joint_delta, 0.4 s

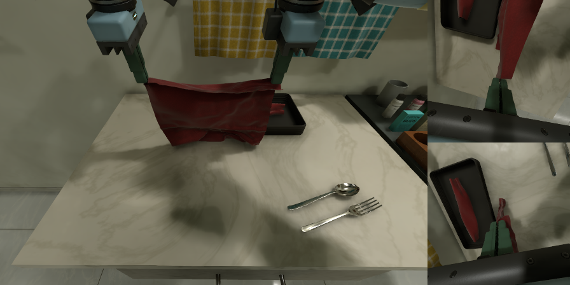R joints 151 24 -96 80 105 -95 -34, 586 -127 1037, 17 -1 -98, -98 1 -17, 2. L joints 156 26 -104 81 -70 90 -38, 590 149 1037, 17 0 -99, -99 0 -17, 2. Torso joints 301. Base. Head 0 45. Camera 227 0 1204, 71 0 -71, 0 -100 0

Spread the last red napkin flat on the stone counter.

R475551500634508523581503 L464557525636483489584504 T501 B500500500
